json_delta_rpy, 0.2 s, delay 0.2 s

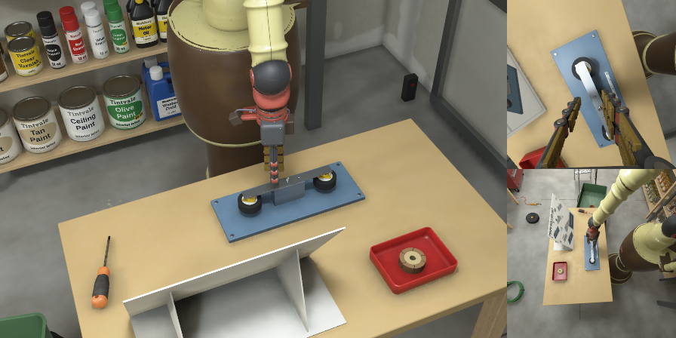R 479 -28 122, 1 1 -100, -96 28 -1, 43. Base. Camera 1492 -328 1166, -70 17 -70, 28 96 -4

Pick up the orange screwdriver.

{"arm": {"position": {"x": 9.4, "y": -33.2, "z": -0.8}, "rotation": {"roll": 0.1, "pitch": -0.3, "yaw": -20.0}, "grip": 0.46}}
